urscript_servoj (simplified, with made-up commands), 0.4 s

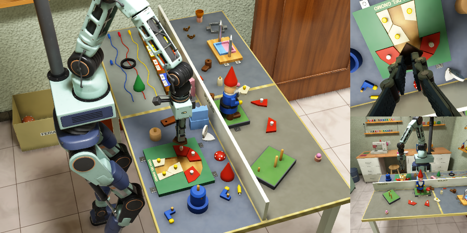R joints 34 19 -16 120 7 41 -52, 299 -302 173, 0 -1 -100, 4 100 -1, 13. Torso joints 390. Base. Camera -72 -1471 1441, 21 69 -69, 95 -30 -2
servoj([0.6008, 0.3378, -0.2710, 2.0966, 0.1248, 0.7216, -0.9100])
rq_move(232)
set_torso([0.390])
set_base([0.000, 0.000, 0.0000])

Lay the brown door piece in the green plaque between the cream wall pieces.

servoj([0.8144, 0.3549, -0.1752, 2.2264, 0.1067, 0.5700, -1.4966])
rq_move(255)
set_base([0.000, 0.000, -0.0001])
